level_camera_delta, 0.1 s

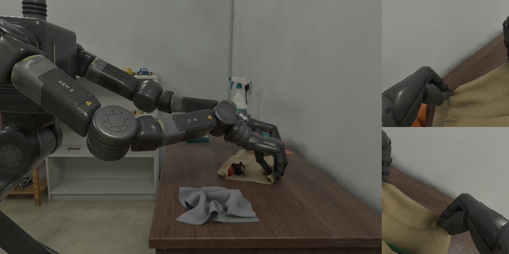R 246 283 838, 33 94 6, 94 -32 -14, 0, tips 17 34 124, 22 47 125, 4 47 125, -13 47 122, -28 49 109. L 286 277 1029, 33 92 -21, -91 37 18, 0, tips 14 -40 124, 20 -47 125, 4 -50 125, -12 -47 122, -28 -49 109. Base. Camera 1108, 0 18 98, 100 -1 0

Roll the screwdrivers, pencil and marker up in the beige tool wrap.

R502501499500502498501t500518494i499491496m500497498r500500500 L510504499500502497500t504480492i500510496m501506497r500500500l500500500 B500500500
